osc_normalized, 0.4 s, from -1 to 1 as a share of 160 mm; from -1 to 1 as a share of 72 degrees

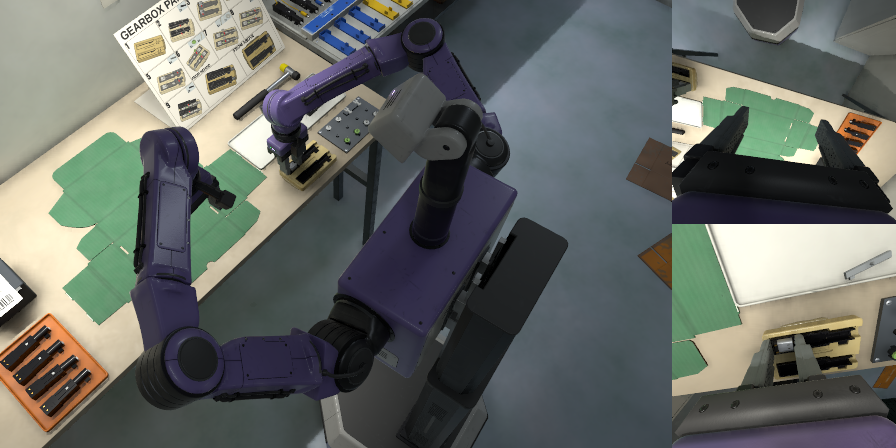R 501 -165 34, -1 0 -100, -12 -99 0, 31. L 427 189 309, 0 0 -100, 0 100 0, 94. Base. Camera -108 499 1260, 29 -41 -86, -82 -57 0

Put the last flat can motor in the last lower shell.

[0.132, -0.308, 0.082, 0.000, -0.001, -0.154, 0.33, 0.000, 0.000, 0.000, 0.000, 0.000, 0.000, -1.00, 0.000, 0.000, 0.000]
